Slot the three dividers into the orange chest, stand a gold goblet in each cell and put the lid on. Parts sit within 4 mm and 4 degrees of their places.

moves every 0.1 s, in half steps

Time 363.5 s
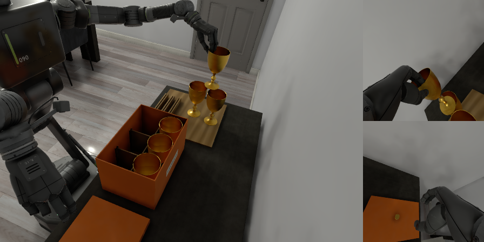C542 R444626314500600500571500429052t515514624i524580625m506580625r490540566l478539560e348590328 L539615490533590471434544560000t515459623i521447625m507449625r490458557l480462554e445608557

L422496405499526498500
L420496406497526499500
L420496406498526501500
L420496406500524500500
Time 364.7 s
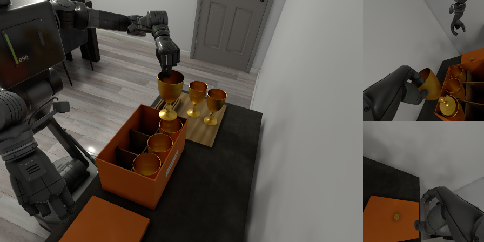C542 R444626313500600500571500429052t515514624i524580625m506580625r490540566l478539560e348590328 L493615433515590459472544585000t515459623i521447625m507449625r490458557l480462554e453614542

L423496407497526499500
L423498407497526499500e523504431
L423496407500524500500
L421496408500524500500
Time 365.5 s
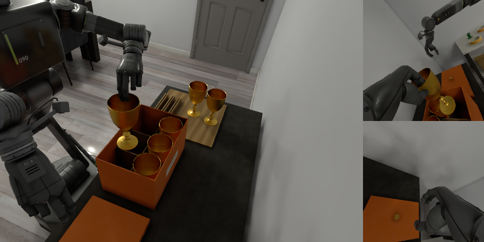C542 R444626313500600500571500429052t515514624i524580625m506580625r490540566l478539560e348590328 L463616396502590456501544590000t515459623i521447625m507449625r490458557l480462554e460616511

L455502452500512500500
L477500477
hold
hold
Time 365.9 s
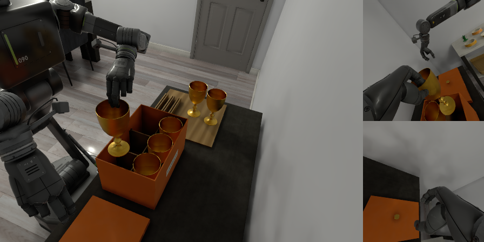C542 R444626313500600500571500429052t515514624i524580625m506580625r490540566l478539560e348590328 L459617391500590457504543590000t515459623i521447625m507449625r490458557l480462554e460616505

L500496504
hold
hold
hold
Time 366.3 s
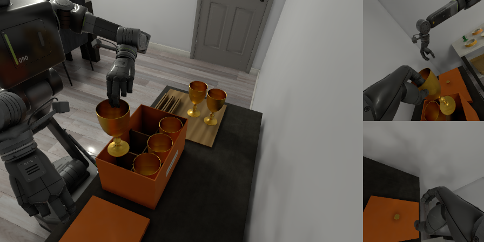C542 R444626313500600500571500429052t515514624i524580625m506580625r490540566l478539560e348590328 L459617391500590457504543590000t515459623i521447625m507449625r490458557l480462554e460616504

L500498504
hold
L499498507
L498498505
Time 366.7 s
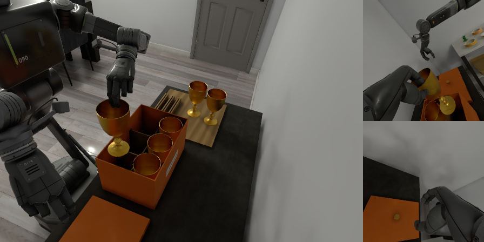C542 R444626313500600500571500429052t515514624i524580625m506580625r490540566l478539560e348590328 L459617391500590457504543590000t515459623i521447625m507449625r490458557l480462554e460616505

hold
hold
L499524503
L497552503
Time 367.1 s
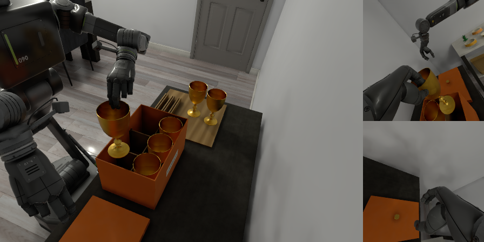C542 R444626313500600500571500429052t515514624i524580625m506580625r490540566l478539560e348590328 L459620391500590457504543590000t515459623i521447625m507449625r490458557l480462554e460617505

L497582503498500501500
L497594503e484548518
L498604505
L498606505
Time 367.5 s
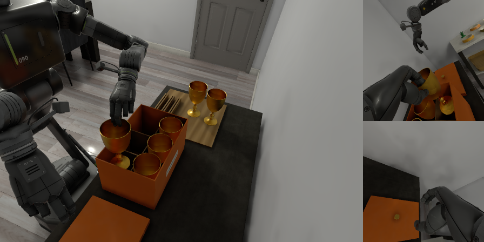C542 R444626313500600500571500429052t515514624i524580625m506580625r490540566l478539560e348590328 L459637391500590456504544590000t515459623i521447625m507449625r490458557l480462554e456627509

L499600503
L499592503
L499580503
L497570503
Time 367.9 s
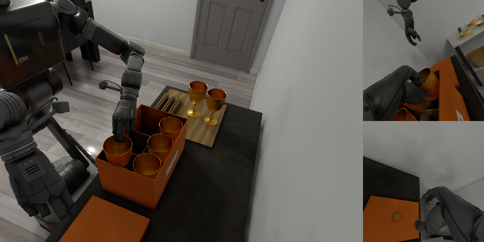C542 R444626313500600500571500429052t515514624i524580625m506580625r490540566l478539560e348590328 L459658391500590456504544590000t515459623i521447625m507449625r490458557l480462554e452636510

L497558503
L499548503
L499528503
hold
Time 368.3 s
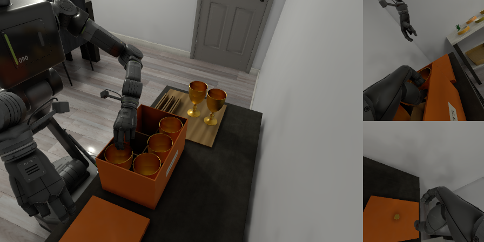C542 R444626313500600500571500429052t515514624i524580625m506580625r490540566l478539560e348590328 L459667391500590456504544590000t515459623i521447625m507449625r490458557l480462554e449640511

hold
hold
L499500503
L498504501
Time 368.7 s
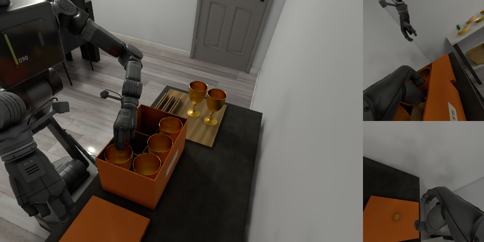C542 R444626313500600500571500429052t515514624i524580625m506580625r490540566l478539560e348590328 L459667391500590456504544590000t515459623i521447625m507449625r490458557l480462554e449640511

hold
hold
hold
L499496503t500484492i500501498m500503497l499500500
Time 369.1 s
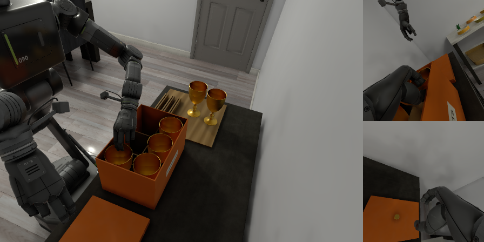C542 R444626313500600500571500429052t515514624i524580625m506580625r490540566l478539560e348590328 L458668391500590456504544590000t515459623i521447625m507449625r490458557l479462554e449641510

Lt495514499i499492501m502492500
Lt496513498i499492500m502492499
Lt496516499i498492500m501492499l501500500
L499500503t499509500i500495499m500494500
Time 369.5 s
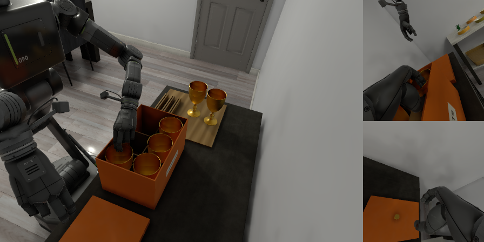C542 R444626313500600500571500429052t515514624i524580625m506580625r490540566l478539560e348590328 L458668391500590456504544590020t511473621i521437625m508439624r490458556l478462554e449641510

Lt499500502i500498500m498497501
Lt499495502m497499501
Li500501501
Lt500496501m498500500
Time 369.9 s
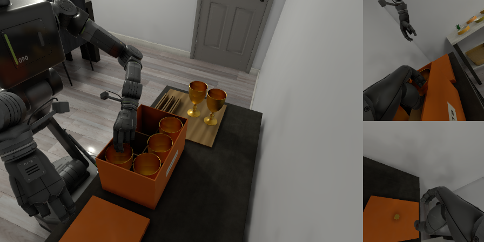C542 R444626313500600500571500429052t515514624i524580625m506580625r490540566l478539560e348590328 L458668391500590456504544590018t510470623i521436625m505437625r490458556l479462554e449641510

Lm499499500
hold
hold
L499470503t505504500i503497500m502497500r500502507l500498505
L500440504t505506500i503494500m502495500
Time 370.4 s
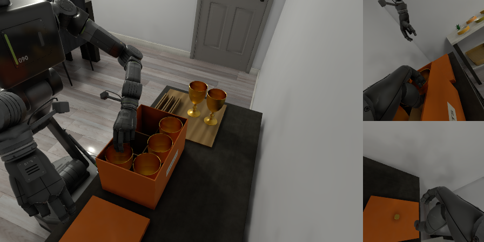C542 R444626313500600500571500429052t515514624i524580625m506580625r490540566l478539560e348590328 L458667391500590456504544590018t512470624i522436625m505436625r490459558l478462555e449640510

L503408507500498500500i502495500l500499504
L510400513500494500500
L529410533500482500500r500500502l501500501e521460524
L546438552500472500500
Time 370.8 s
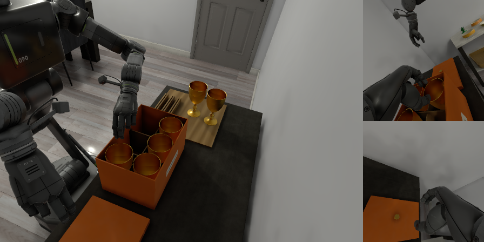C542 R444626313500600500571500429052t515514624i524580625m506580625r490540566l478539560e348590328 L460651392501590456501544590028t515474624i524431625m506432625r490460563l478461559e453633512

L559466566500464500500r500500502
L563486571500460500500
L565498570500460500500
L566498567500460500500
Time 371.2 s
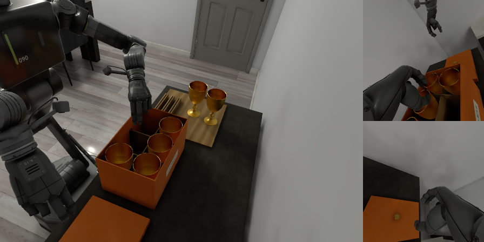C542 R444626313500600500571500429052t515514624i524580625m506580625r490540566l478539560e348590328 L472645405512590458479544587028t515475624i524431625m506431625r490460565l479461560e452633523

L563500566498460501500
L564498568500460500500
L564498568500460500500
L566498567500460500500
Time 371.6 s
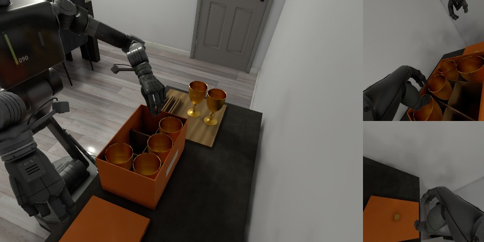C542 R444626313500600500571500429052t515514624i524580625m506580625r490540566l478539560e348590328 L487645420524590463453544577028t515475624i524431625m506431625r490460566l479461560e449634530

L564500568500460500500
L566498567500460500500
L563498566500460500500
L565498566500460500500
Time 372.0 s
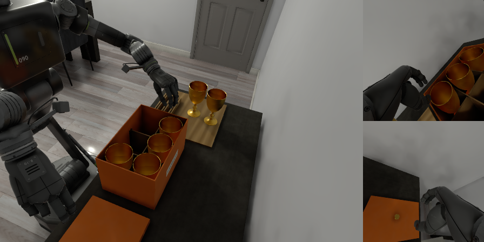C542 R444626313500600500571500429052t515514624i524580625m506580625r490540566l478539560e348590328 L499645431532590469436544563028t515475624i524431625m506431625r490460566l479461560e447636535

L566498567502460499500e496498511
L566498567502460499500e499496507
L566498567499460498500e500498504
L565498566500460500500
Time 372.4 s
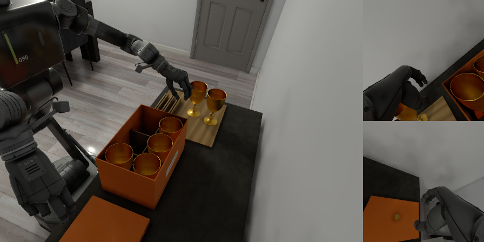C542 R444626313500600500571500429052t515514624i524580625m506580625r490540566l478539560e348590328 L515645446539590480420544541028t515475624i524431625m506431625r490460566l479461560e446636536

L565498566500460500500
L565496566500460500500
L565498566500460500500
L565496566499460498500
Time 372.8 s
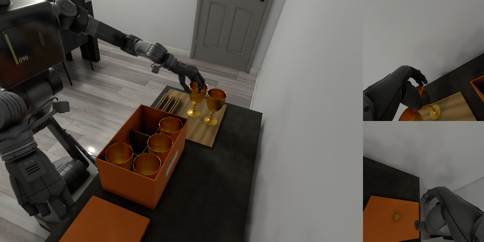C542 R444626313500600500571500429052t515514624i524580625m506580625r490540566l478539560e348590328 L528645460543590491412544517028t515475624i524431625m506431625r490460566l479461560e447636534

L565498566502460499500
L564502564502462499500
L563516560500464500500e511492476
L554538555500468500500
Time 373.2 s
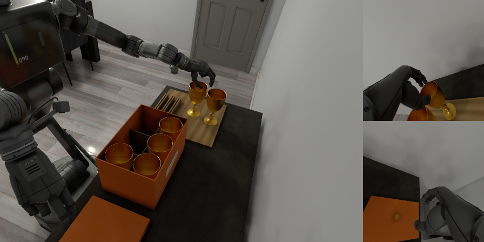C542 R444626313500600500571500429052t515514624i524580625m506580625r490540566l478539560e348590328 L541647473543590503410544494028t515475624i524431625m506431625r490460566l479461560e449635529

L536548537499478498500
L514548518
L502530506501496497500
L499510503502498499500
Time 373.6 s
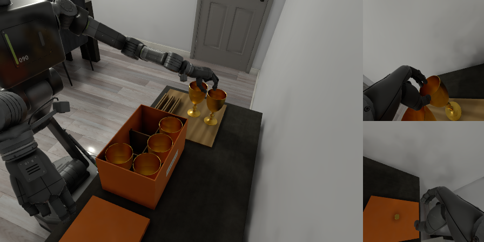C542 R444626313500600500571500429052t515514624i524580625m506580625r490540566l478539560e348590328 L546655478544590507412544485028t515475624i524431625m506431625r490460566l479461560e449637527

hold
hold
hold
hold
L496520502498500501500t500499500i500503500m500503500
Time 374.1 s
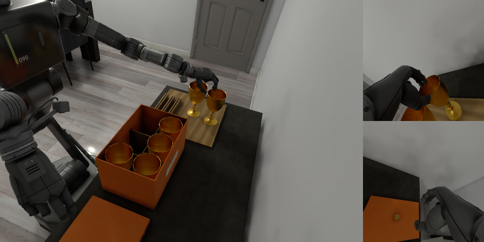C542 R444626313500600500571500429052t515514624i524580625m506580625r490540566l478539560e348590328 L546656478543590508412544485028t515475624i524431625m506432625r490460566l479461560e449637527

L494542502t500496500i500505500m500505500
L496552502i500505500m500505500
L498540501t500497500i500505500m500505500
L498526501t500497500i500505500m500505500
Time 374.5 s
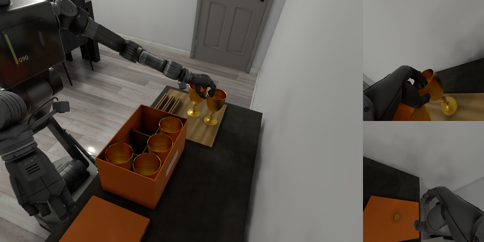C542 R444626313500600500571500429052t515514624i524580625m506580625r490540566l478539560e348590328 L546665477543590507411544484018t515471624i524438626m506438625r490460566l479461560e447640526

L498514501t500497500i500505500m500505500
L499504503t500497500i500506500m500505500
Lt499497500i500506500m500505500
Lt499497501i500506500m500505500
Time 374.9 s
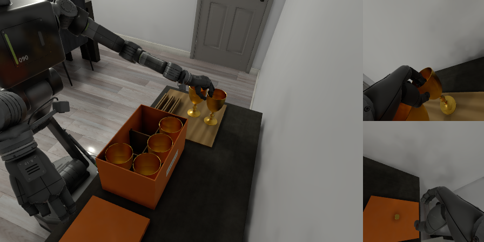C542 R444626313500600500571500429052t515514624i524580625m506580625r490540566l478539560e348590328 L546666478543590507411544484008t515467624i524445626m506444626r490460566l479461560e447641526

Lt500496501i500506500m500505500
Lt500495500m500505500
L498498501t500493499
Lt501490497i498507498m499504498
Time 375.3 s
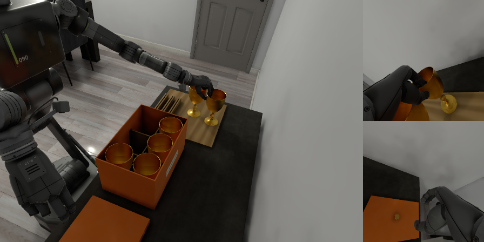C542 R444626313500600500571500429052t515514624i524580625m506580625r490540566l478539560e348590328 L546666478543590507411544484002t514465625i524448626m507448626r490460566l479461560e447641526

Lt503475489i496513494m499511492r500499498l500500498
Lt506462480i494520490m498518488r500500497
Lt507460477i495519490m498519487l501500497
Lt507461478r500500497
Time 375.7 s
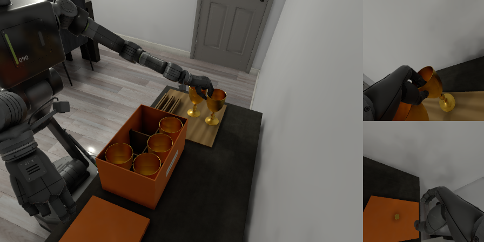C542 R444626313500600500571500429052t515514624i524580625m506580625r490540566l478539560e348590328 L546667477543590507411543484000t514462624i523451625m506449625r490460563l479461557e447641526

Lr500500497l501499497
Li495519490
L498494501r500499497l500500498
Ll500500498
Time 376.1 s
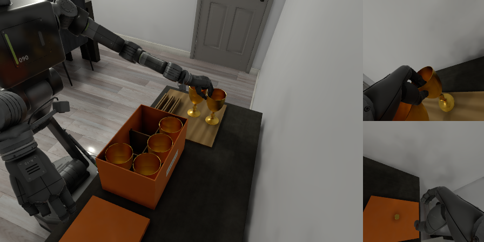C542 R444626313500600500571500429052t515514624i524580625m506580625r490540566l478539560e348590328 L546667477543590507411543484000t513462624i523451625m506449625r490460560l479460554e447641526

hold
Lr500499498l500499498
hold
hold
Lm498520487r500499499l502503502
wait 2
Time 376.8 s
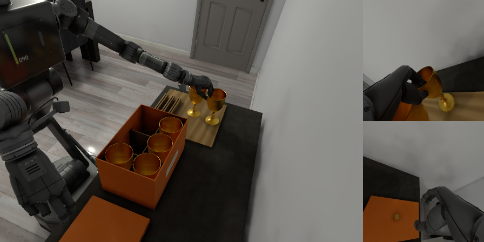C542 R444626313500600500571500429052t515514624i524580625m506580625r490540566l478539560e348590328 L546666477543590507411543484000t514462624i523451625m507449625r490458557l479462553e447641526

hold
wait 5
L496474502
L496450502e512480508
L499424503
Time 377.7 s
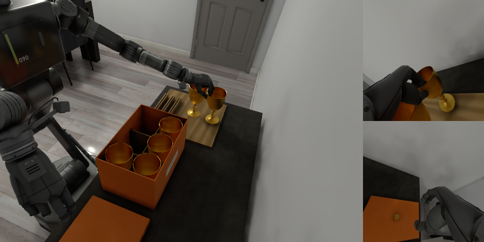C542 R444626313500600500571500429052t515514624i524580625m506580625r490540566l478539560e348590328 L546662477543590507411543484000t514462624i523451625m507449625r490458557l480462554e447639527

L496408502500502500500
L492392497500506500500
L485382491500508500500
L476380484500514500500
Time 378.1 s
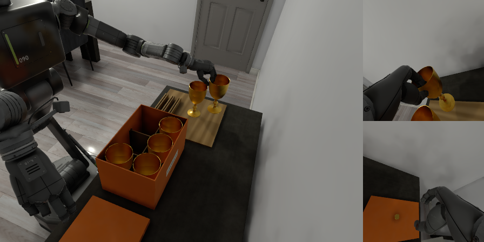C542 R444626313500600500571500429052t515514624i524580625m506580625r490540566l478539560e348590328 L545646477543590506411543486000t514462624i523451625m507449625r490458557l480462554e451633528

L466384476500522500500e516458513
L453396466500532500500
L444412461500538500500
L440434456501540502500
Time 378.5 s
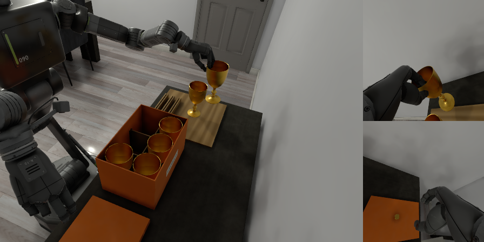C542 R444626313500600500571500429052t515514624i524580625m506580625r490540566l478539560e348590328 L537623470543590498410543505000t514462624i523451625m507449625r490458557l480462554e454626531

L440452456501542502500
L439466454501542502500
L439476454501542502500
L439484454501542502500
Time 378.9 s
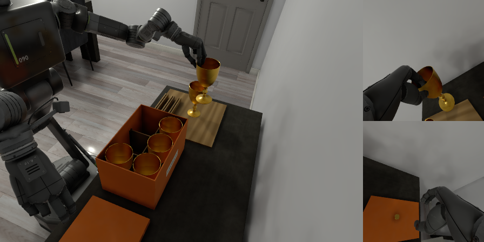C542 R444626313500600500571500429052t515514624i524580625m506580625r490540566l478539560e348590328 L525616460539591487414541530000t514462624i523451625m507449625r490458557l480462554e453624534

L439490454499542503500
L440494456499542503500
L439496454498542501500e498498510
L440498456500542500500
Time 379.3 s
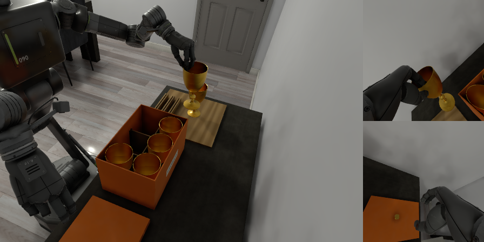C542 R444626313500600500571500429052t515514624i524580625m506580625r490540566l478539560e348590328 L514615452534592478424540551000t514462624i523451625m507449625r490458557l480462554e453624535

L440496456501542502500
L439496454501542502500
L441496454499542503500
L441496454499542503500
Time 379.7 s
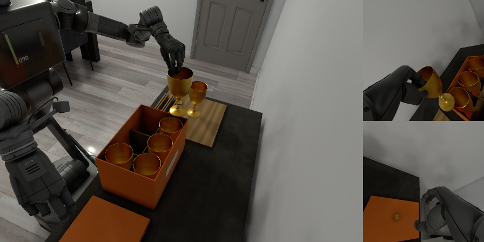C542 R444626313500600500571500429052t515514624i524580625m506580625r490540566l478539560e348590328 L501615441524592469444539573000t514462624i523451625m507449625r490458557l480462554e453624534

L442496455499542503500
L439496454499542503500
L441496454501542502500
L441496454501542502500
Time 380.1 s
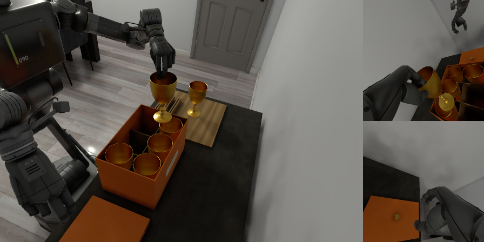C542 R444626313500600500571500429052t515514624i524580625m506580625r490540566l478539560e348590328 L489615431513593465466538586000t514462624i523451625m507449625r490458557l480462554e455624529

L440498452501542502500
L437502451499540503500
L435504450499540503500
L442506457498534501500
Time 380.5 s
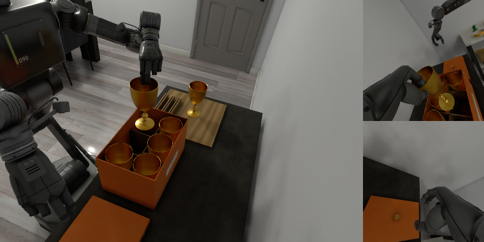C542 R444626313500600500571500429052t515514624i524580625m506580625r490540566l478539560e348590328 L476616421501593463491537593000t514462624i523451625m507449625r490458557l480462554e456625521

L455506465498526501500
L473502483500514500500
hold
L499496503
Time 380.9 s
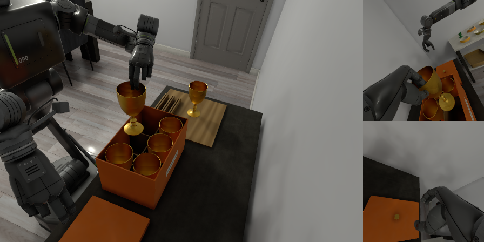C542 R444626313500600500571500429052t515514624i524580625m506580625r490540566l478539560e348590328 L470617416497593464502537593000t514462624i523451625m507449625r490458557l480462554e456626516

L499498503498500501500
hold
L499512503
L500536504
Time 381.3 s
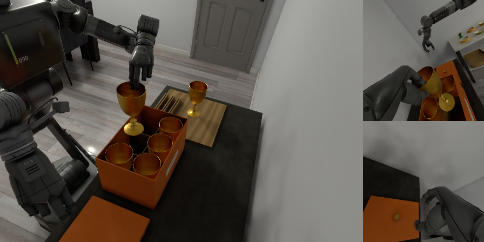C542 R444626313500600500571500429052t515514624i524580625m506580625r490540566l478539560e348590328 L470618416496593463503537593000t514462624i523451625m507449625r490458557l480462554e456626516

L500566504500500500500
L498586505
L498600505
L497608503500500500500
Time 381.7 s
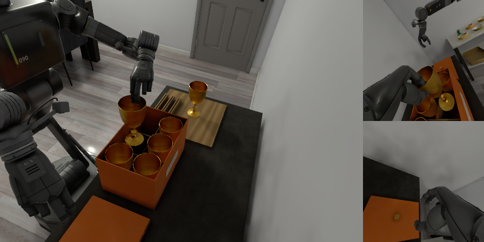C542 R444626313500600500571500429052t515514624i524580625m506580625r490540566l478539560e348590328 L470631416496593464503536593000t514462624i523451625m507449625r490458557l480462554e452635520

L499604503
L499598503
L499588503
L499576503
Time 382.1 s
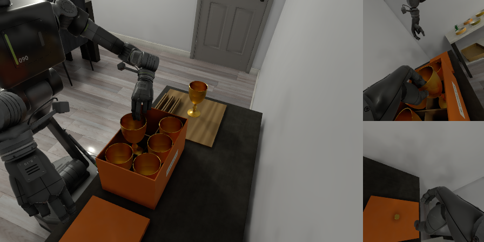C542 R444626313500600500571500429052t515514624i524580625m506580625r490540566l478539560e348590328 L470652416496593464502536593000t514462624i523451625m507449625r490458557l480462554e446643523

L499564503
L499554503
L499538503
L499518503
